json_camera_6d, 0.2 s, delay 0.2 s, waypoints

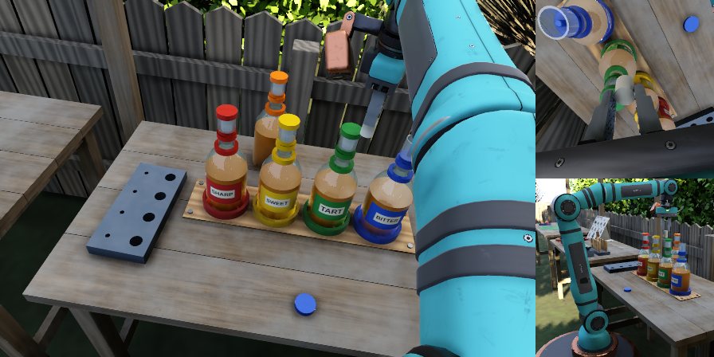R 194 -117 643, -10 72 69, -46 58 -67, 23. Camera 691, 9 -72 -69
{"arm": {"position": [0.194, -0.117, 0.643], "rotation": [0.883, 0.383, -0.273, -0.460, 0.584, -0.669], "gripper": 0.023}}

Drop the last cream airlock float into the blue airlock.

{"arm": {"position": [0.297, -0.119, 0.666], "rotation": [0.883, 0.378, -0.278, -0.461, 0.585, -0.667], "gripper": 0.019}}
